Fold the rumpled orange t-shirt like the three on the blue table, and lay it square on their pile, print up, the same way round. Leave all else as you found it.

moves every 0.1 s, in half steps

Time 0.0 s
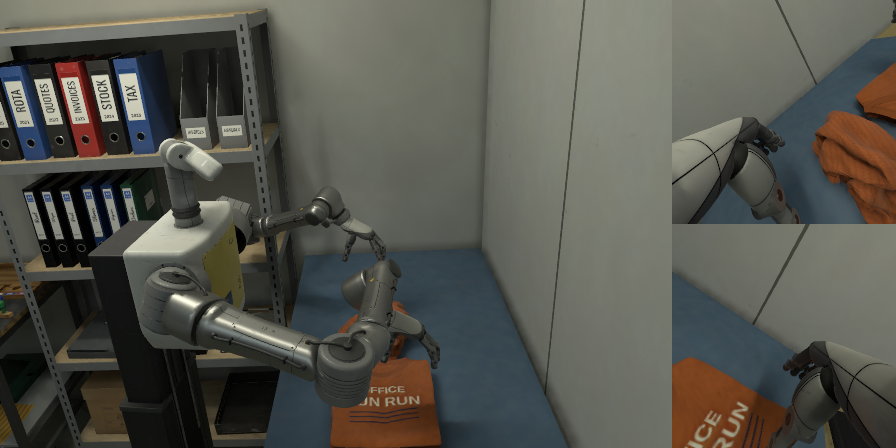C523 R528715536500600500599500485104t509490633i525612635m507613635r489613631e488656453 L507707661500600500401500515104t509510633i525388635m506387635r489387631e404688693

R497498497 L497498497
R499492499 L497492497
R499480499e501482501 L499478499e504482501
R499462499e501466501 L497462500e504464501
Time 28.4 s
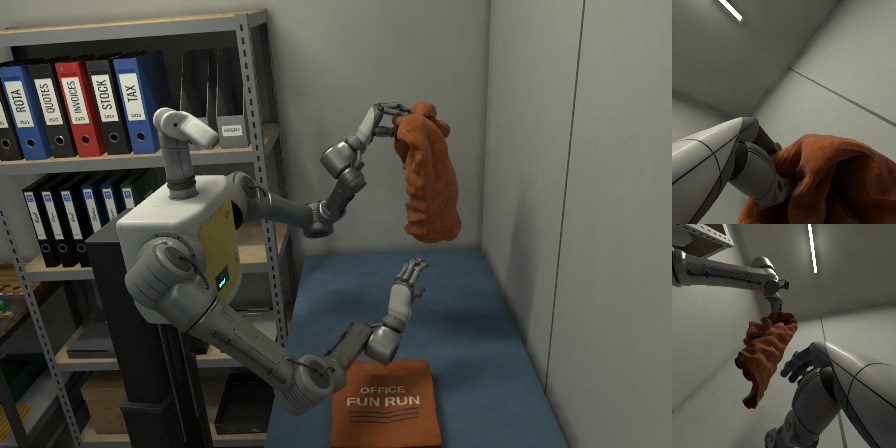C523 R544691595569492572495400494075t511506634i525596635m506597635r489597631e465694491 L543584630598504520497600499005t516467635i525446636m508445637r488448632e470674672

Lt506455479
L496496499t506455478
L496496499t506455478
L496496499t506455479
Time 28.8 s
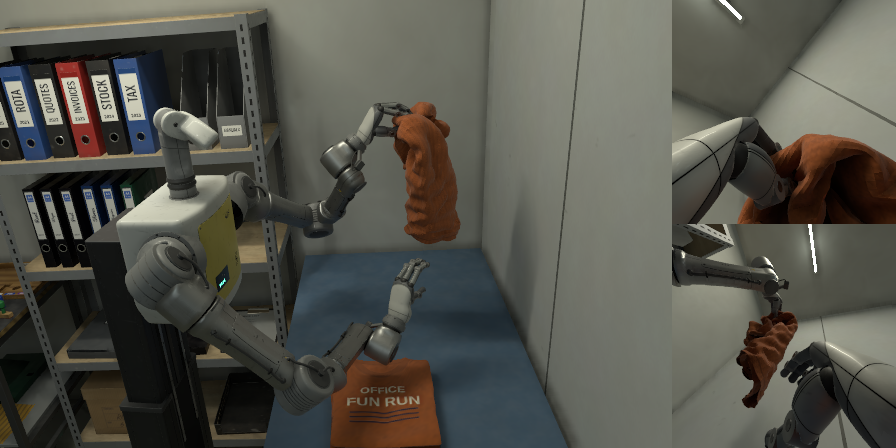C523 R544691595569492572495400494075t511506634i525596635m506597635r489597631e465694491 L543584630598504520497600499005t516467635i525446636m508445637r488448632e470674672

L496498499t506455479
Lt506455479
Lt506455478
Lt506455478
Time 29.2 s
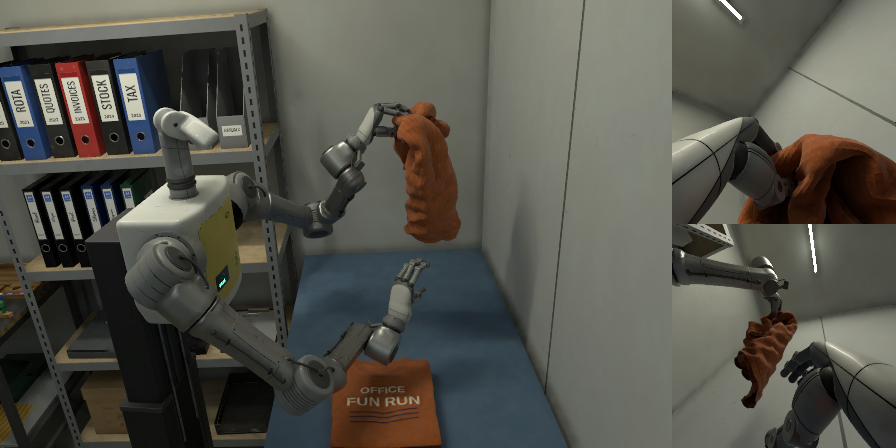C523 R544691595569492572495400494075t511506634i525596635m506597635r489597631e465694491 L543585630598504520497600499005t516467635i525446636m508445637r488448632e469674672

Lt506455479
Lt506455479
Lt506455479
Lt506455478
Lt506455478
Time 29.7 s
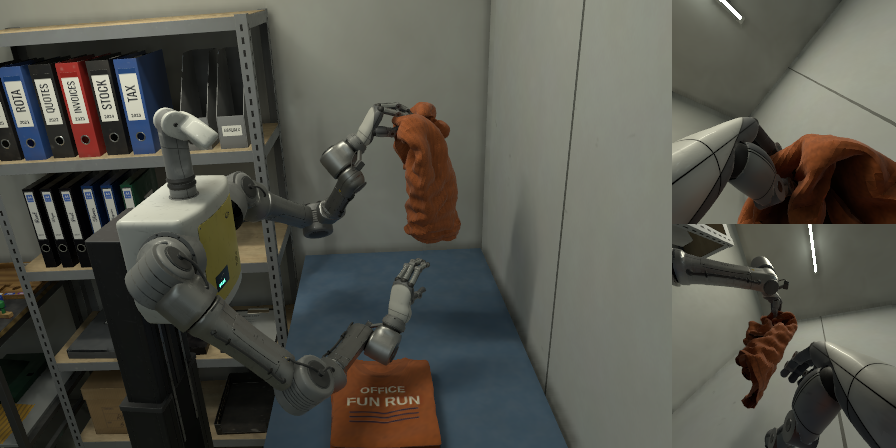C523 R544691595569492572495400494075t511506634i525596635m506597635r489597631e465694491 L543585630598504520497600499005t516467635i525446636m508445637r488448632e469674672

Lt506455479
Lt506455479
Lt506455479
Lt506455478
Lt506455478
Lt506455479
Lt506455479
Lt506455479
Lt506455478
Lt506455478
Lt506455479
Lt506455479
Lt506455479
Lt506455478
Lt506455478
Lt506455479
Lt506455479
Lt506455479
Lt506455478
Lt506455478
Lt506455479
Lt506455479
Lt506455479
Lt506455478
Lt506455478
Lt506455479
Lt506455479
Lt506455479
Lt506455478
Lt506455478
Lt506455479
Lt506455479
Lt506455479
Lt506455478
Lt506455478
Lt506455479
Lt506455479
Lt506455479
Lt506455478
Lt506455478
Lt506455479
Lt506455479
Lt506455479
Lt506455478
R494498492503498497500t501504500i500496500m500497500r500497500 L494490495500502497500t506455478
R488498481507498493500t501508500i500493500m500493500r500493500 L491476489t506455479
R481498464514496488500t502510500i500490500m500491500r500491500 L488460481500504497500t506455479
R472496450520494483500t501505500i500494500m500490500r500490500 L483444468500506497500t506455478
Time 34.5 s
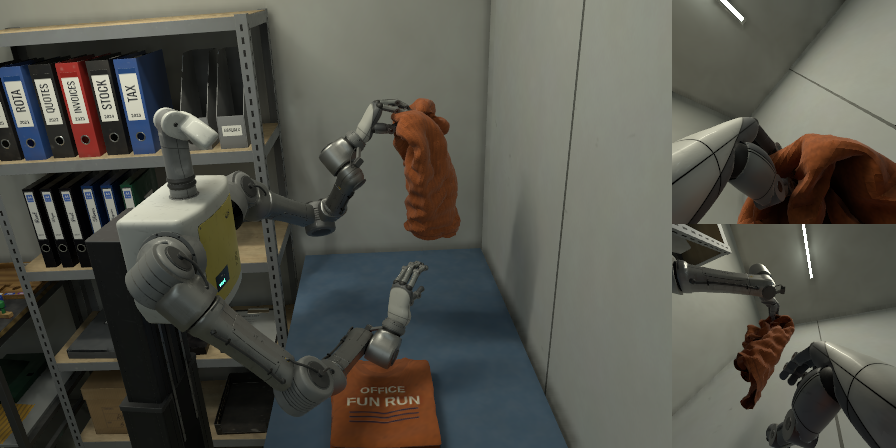C523 R542691592568486572491401489060t512513634i525589635m506590635r489591631e465694490 L542581629598503518498600499005t516467635i525446636m508445637r488448632e472672672

R470494443524494479500t501504500i500495500m500495500r500495500 L480438460501506496500t506455478
R469492445527494476500t500503500i500496500m500496500r500496500 L478440456503508497500t506455478e546446493
R471490452527492476500t500499500i500500501m500499500 L476450454501508496500t506455479e541452491
R473488462526492477500t500506500i500496500m500497500 L478464453501508496500t506455479
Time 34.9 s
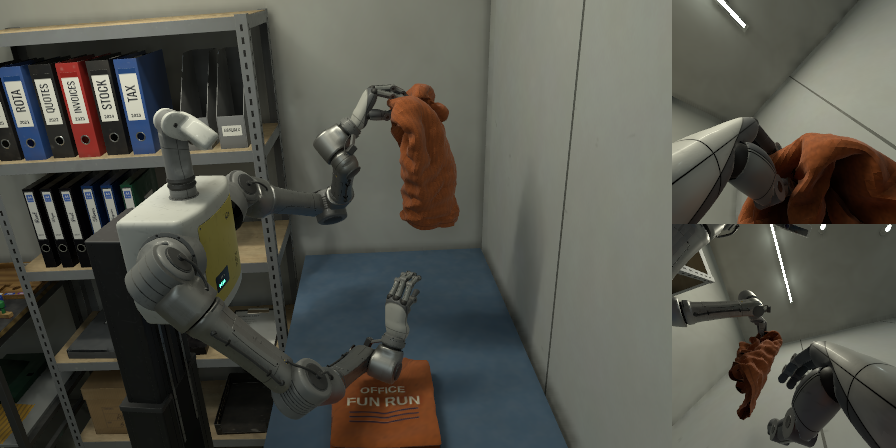C523 R537689582562466571479406474051t513517634i525584635m506584635r489585631e464696491 L539571621599501514499600500005t516467635i525446636m508445637r488448632e482661670

R473484467524492479500t500500501i500499500m500499500 L476474449501508496500t506455478
R473482470524494479500t500502500i500498499 L477484444501510496500t506455478i493525487
R473478473525494482500i500501500 L476488440500512497500t506455478
R473474476525494482500e510488533 L475490435500512497500t506455478
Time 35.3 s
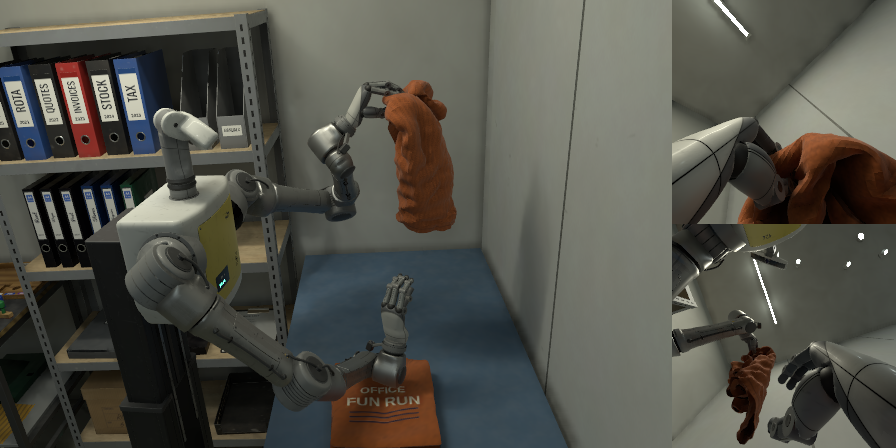C523 R531685575551444566466417456048t513519634i525583635m506583635r489584631e463695496 L535566610600499507501600500005t516466635i525446636m508445637r488448632e490657664

R473468479525494482500e519480530 L475490432500512497500t506455478e536484460
R476464481525496482500e523474529 L475492429500510497500t506455479
R477462484523496483500e524472530 L475492426503510497500t506455479
R478460488523496483500e519476533 L473494422503512497500t506455478
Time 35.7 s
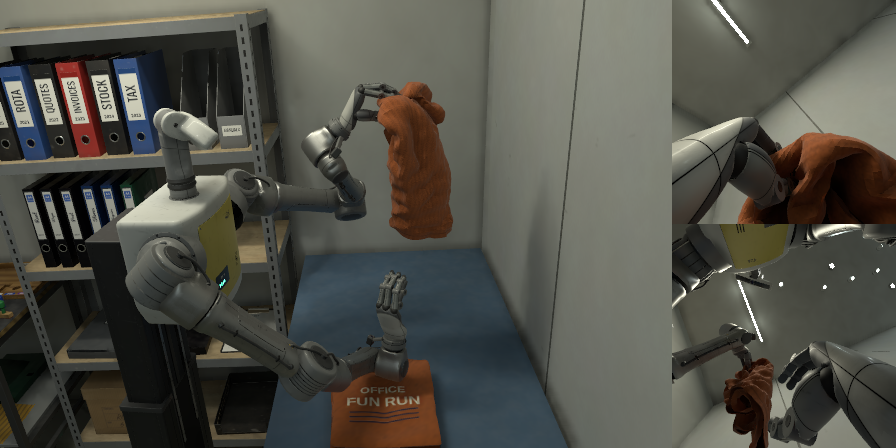C523 R526678571541429557459430442048t513519634i525583635m506583635r489584631e467691500 L530565595600497500503600499005t516466635i525446636m508445637r488448632e498653654

R480460493522496485500e506488538 L475494426500512497500t506455478
R483466498518496486500e492502539 L479496440500508497500t506455478
R487476499511496491500e487506532 L485496457501506499500t506455478
R491488498506498497500 Lt506455478
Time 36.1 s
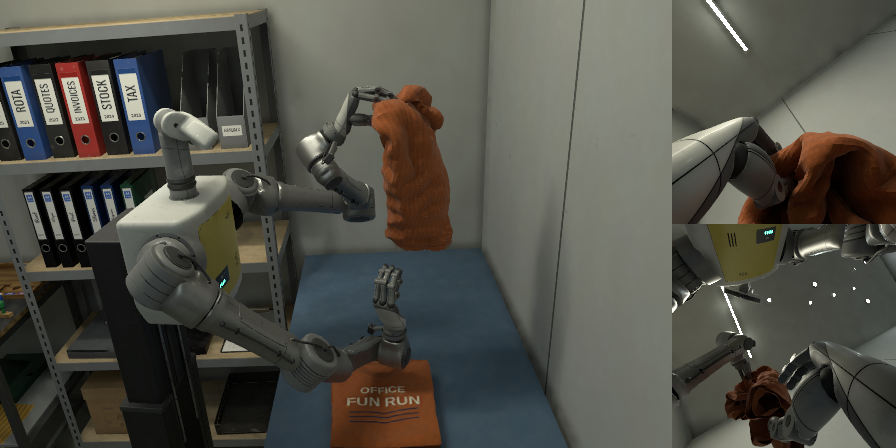C523 R523672570532419549455442433048t513519634i525583635m506583635r489584631e467691506 L527565583600496494504600499005t516466635i525446636m508445637r488448632e504651643

Lt506455478
L496498499t506455479
Lt506455479
Lt506455478
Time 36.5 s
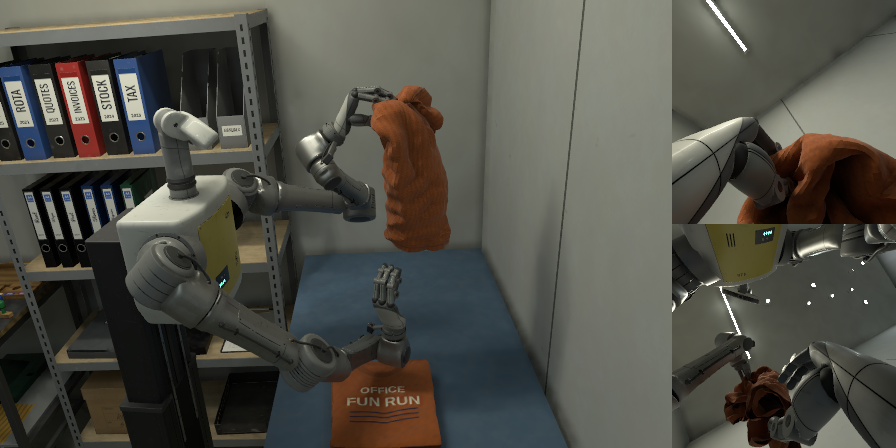C523 R523671570532419548455442432048t513519634i525583635m506583635r489584631e467691506 L527565583600496493504600500005t516466635i525446636m508445637r488448632e504651643

Lt506455478
Lt506455478
Lt506455478
Lt506455478
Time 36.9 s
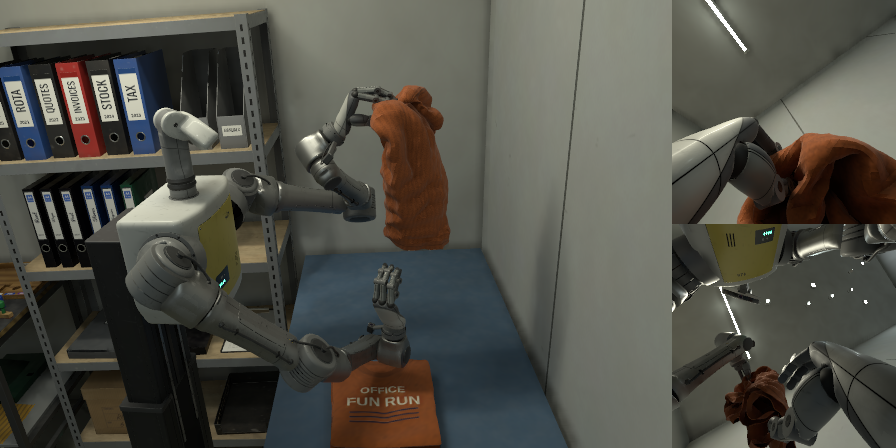C523 R523671570532419548455442432048t513519634i525583635m506583635r489584631e467691506 L527565582600496493504600500005t516466635i525446636m508445637r488448632e504651643

Lt506455478
Lt506455478
Lt506455478
Lt506455478
